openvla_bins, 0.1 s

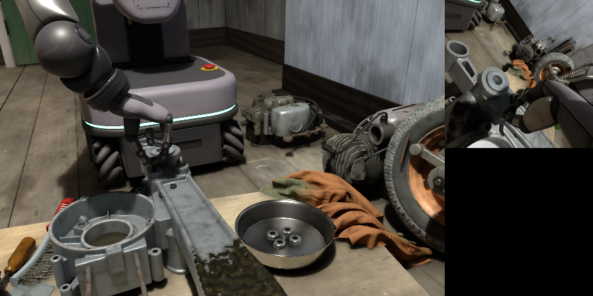R -108 15 608, 4 92 39, 92 -19 35, 3, tips 13 29 104, 13 51 105, 6 37 54, -9 36 48. Camera 465, -4 -92 -39

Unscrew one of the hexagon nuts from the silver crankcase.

128 128 128 130 166 144 9 128 126 128 129 130 128 128 128 128 128 128 128
